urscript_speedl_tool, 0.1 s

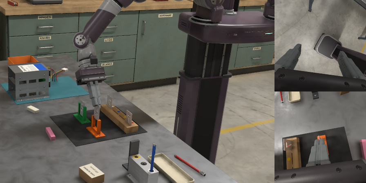R -93 625 1445, 29 82 -50, -86 -1 -51, 0. L 650 451 1544, -30 95 -8, -70 -16 70, 94. Camera 1592, 3 37 93, 100 -8 0

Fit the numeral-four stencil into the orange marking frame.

speedl(in_tool([-0.042, 0.007, 0.065, 0.07, -0.05, 0.04]), a=5) # right
rq_move(255) # right
speedl(in_tool([0.000, 0.000, 0.000, 0.00, 0.00, 0.00]), a=5) # left
rq_move(0) # left
